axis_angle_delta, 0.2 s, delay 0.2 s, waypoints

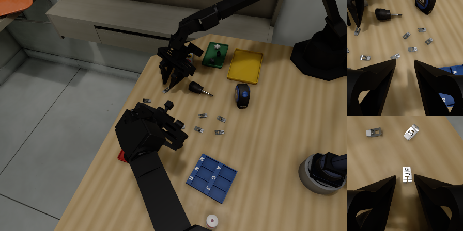R 521 -113 32, 16 38 -91, 93 -38 1, 28. L 398 67 113, -15 -58 -80, -97 25 -1, 28. Camera 228 331 645, 30 -45 -84, -89 -45 -7

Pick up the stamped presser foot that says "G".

right position: 0.1 -0.2 -1.8; rotation: 0.45 0.24 -0.86 0.1
left position: 0.1 0.0 0.0; rotation: 0.54 -0.15 -0.83 0.4
